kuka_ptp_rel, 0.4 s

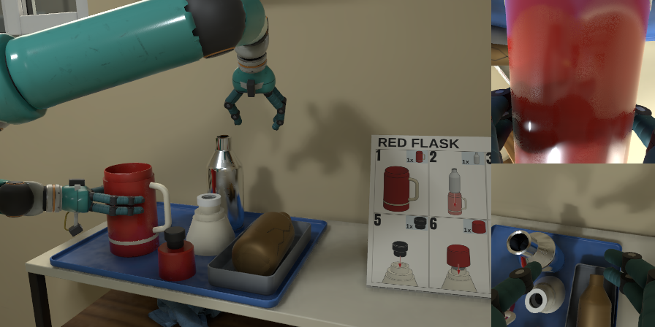R joints 100 88 -85 84 105 -57 95, 602 -411 287, 52 15 -84, 22 -97 -4, 70, tips 0 -44 145, 12 43 147, -12 43 147. L joints 60 24 -78 108 -29 -51 -6, 451 -162 126, 72 -68 -14, 69 73 1, 104, tips 0 61 146, 12 -61 147, -12 -60 147. Torso joints 475. Base. Camera -357 -781 431, 90 38 -23, 38 -92 -3

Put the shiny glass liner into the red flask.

R: PTP_REL {A1 -2.77, A2 -1.05, A3 0.27, A4 12.20, A5 -14.51, A6 15.87, A7 15.31}
R: GRIP(70.1)
L: PTP_REL {A1 -0.02, A2 -0.05, A3 -0.03, A4 0.00, A5 -0.01, A6 -0.05, A7 -0.03}
L: GRIP(88.8)
